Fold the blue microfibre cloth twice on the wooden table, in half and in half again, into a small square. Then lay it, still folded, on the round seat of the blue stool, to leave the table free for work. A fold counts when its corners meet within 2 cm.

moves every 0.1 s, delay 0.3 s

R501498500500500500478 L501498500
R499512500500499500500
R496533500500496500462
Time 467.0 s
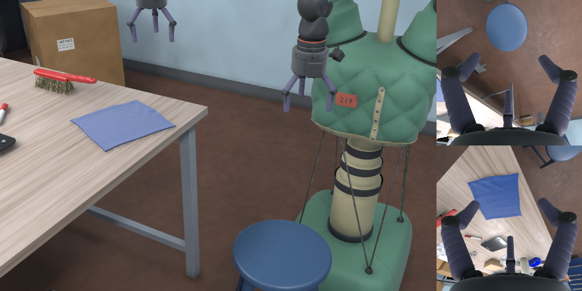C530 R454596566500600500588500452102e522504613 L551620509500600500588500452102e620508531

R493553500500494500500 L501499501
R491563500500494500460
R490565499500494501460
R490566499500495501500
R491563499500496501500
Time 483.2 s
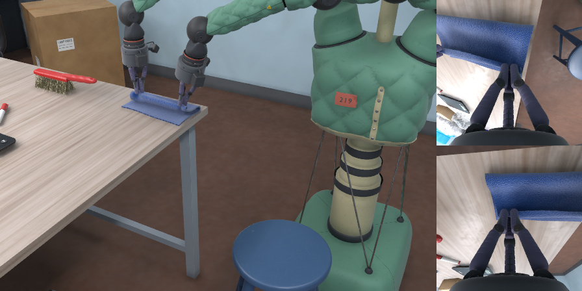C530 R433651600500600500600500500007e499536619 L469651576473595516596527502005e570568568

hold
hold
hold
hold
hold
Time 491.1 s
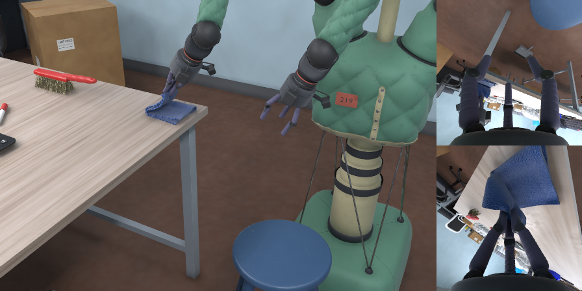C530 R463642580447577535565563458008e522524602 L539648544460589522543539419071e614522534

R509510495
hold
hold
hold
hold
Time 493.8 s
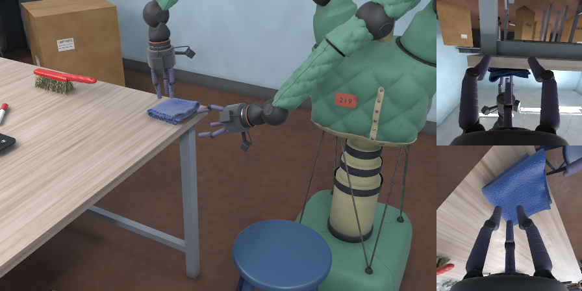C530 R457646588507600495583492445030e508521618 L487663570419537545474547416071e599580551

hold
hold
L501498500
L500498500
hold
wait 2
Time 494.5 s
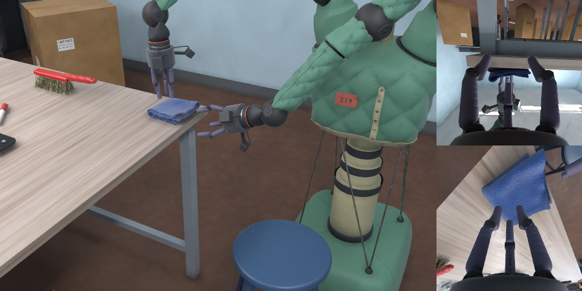C530 R457646588507600495583492445030e508522618 L487663570418536545474547416071e599580551

R501510501 L494497505e492499501
R500521502500500499500 L487495510e487499504
R500528502 L481494513e483503507
R501524500499499500500 L480495514e485504509
R511515495499496500500 L486495509500499501500e488504506
R522506490500493501500 Le494504504
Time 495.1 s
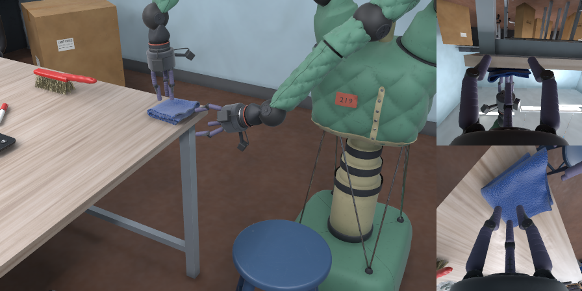C530 R456652588508600495583491446030e505526617 L483663572419536545474547416071e596580552

R527501487500493500500
R527500487 L501497500
R519500491
R511500495
hold
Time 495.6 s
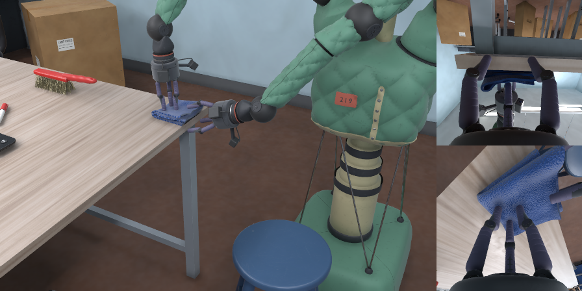C530 R462655585507600495587491451030e506526615 L479662574418536545474547415071e594581554

hold
hold
L502496500496501493478
L502493499492501486460
L502490499489501481460
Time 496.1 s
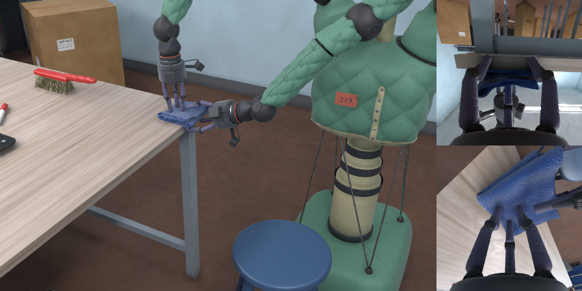C530 R465655583508600495587491452030e506525615 L479662574418536545474547415071e594581554

L503492500488500479460
L502493500488500479500
L501493500488500480490
L501494499492500486490
L502496499495500492490
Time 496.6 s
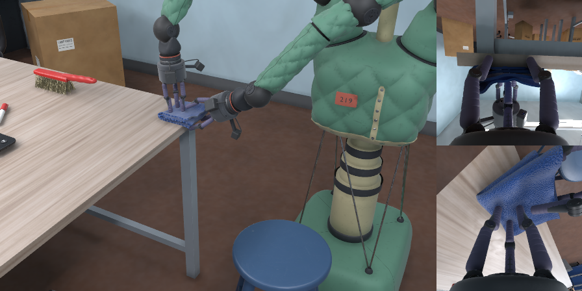C530 R465655583508600495587491452030e506525615 L480660574428557540483541411051e588565554

L503498500498500497490
L502497500499500499490
L502498501500500500490
L501499500500500500490
L501499500500500500490
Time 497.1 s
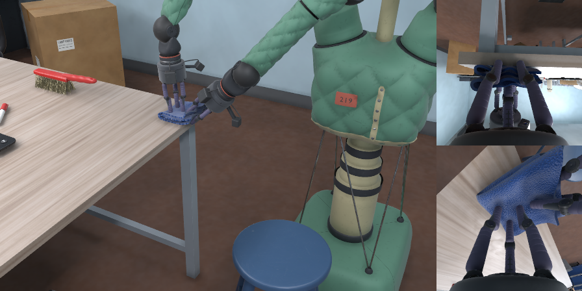C530 R465655583508600495587491452030e506525615 L480659574438571534489535407023e583557555

L502499500500500500490
L502499500500500500492
L503499501500500500492
L502499500500500500493
R501497501 L504497500500500500493
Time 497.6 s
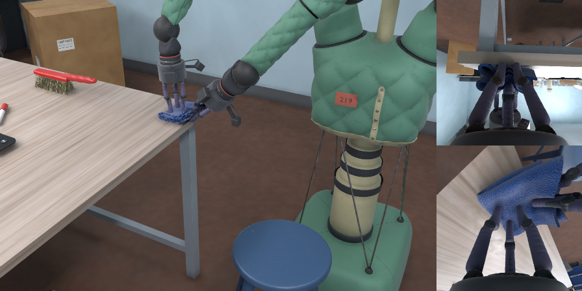C530 R465656583508600495587491452030e506525615 L479659574438571534489535407015e583557555

R499486502 L508486497500500500493
R497472503 L515473494
R493459505 L521463489
R491453508500500500508 L526460487
R488452514 L529464486
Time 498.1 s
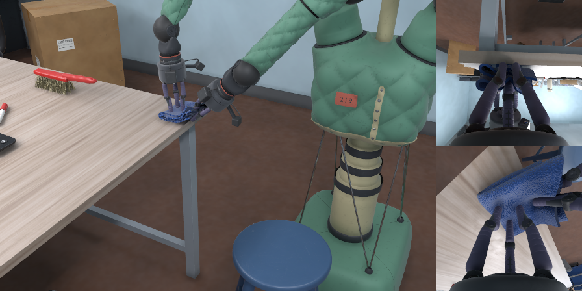C530 R465652583508600495587491452030e507523616 L481656573438571534489535407013e584553554

R486452519500500500518 L529468486
R484454525 L522478490
R483456530500500500517 L513487494
R482460535
R482465536
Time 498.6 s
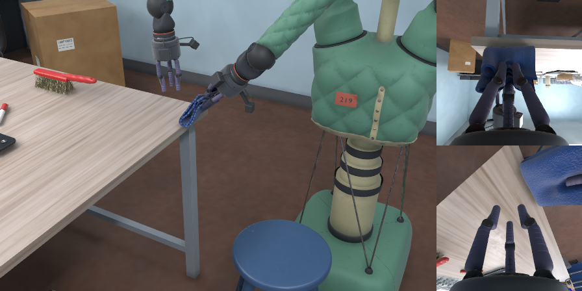C530 R459633589508600495587491452048e513513621 L492642567438571534489535407013e594539550

R487476527
R494486514
hold
hold
hold
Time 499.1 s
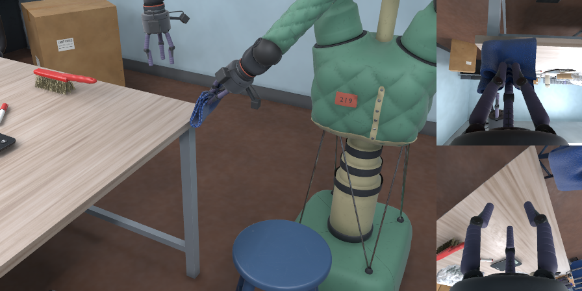C530 R453621601508600495587490452061e516509626 L493641567438571534489535407013e595538549

hold
hold
hold
hold
hold
